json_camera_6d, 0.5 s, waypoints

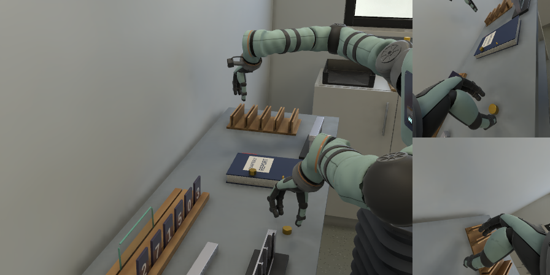R 107 -136 1539, -1 93 36, -23 -35 91, 55, tips 12 5 105, 18 73 106, 3 73 106. L 178 170 1053, -1 94 35, 62 28 -73, 42, tips 13 -12 104, 18 -66 105, 4 -67 105. Base. Camera 571, 1 -94 -35
{"right": {"position": [0.107, -0.136, 1.539], "rotation": [-0.973, 0.079, -0.219, -0.233, -0.349, 0.908], "gripper": 0.055, "thumb": [0.012, 0.005, 0.105], "index": [0.018, 0.073, 0.106], "middle": [0.003, 0.073, 0.106]}, "left": {"position": [0.178, 0.170, 1.053], "rotation": [0.784, -0.216, 0.582, 0.621, 0.281, -0.732], "gripper": 0.042, "thumb": [0.013, -0.012, 0.104], "index": [0.018, -0.066, 0.105], "middle": [0.004, -0.067, 0.105]}, "base": [0.000, 0.000, 0.000]}

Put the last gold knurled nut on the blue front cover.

{"right": {"position": [0.107, -0.136, 1.539], "rotation": [-0.973, 0.079, -0.219, -0.233, -0.349, 0.908], "gripper": 0.055, "thumb": [0.013, 0.005, 0.105], "index": [0.018, 0.073, 0.106], "middle": [0.003, 0.073, 0.106]}, "left": {"position": [0.177, 0.196, 1.063], "rotation": [0.784, -0.217, 0.582, 0.621, 0.280, -0.732], "gripper": 0.024, "thumb": [0.013, -0.020, 0.104], "index": [0.018, -0.056, 0.105], "middle": [0.004, -0.056, 0.105]}, "base": [0.000, 0.000, 0.000]}
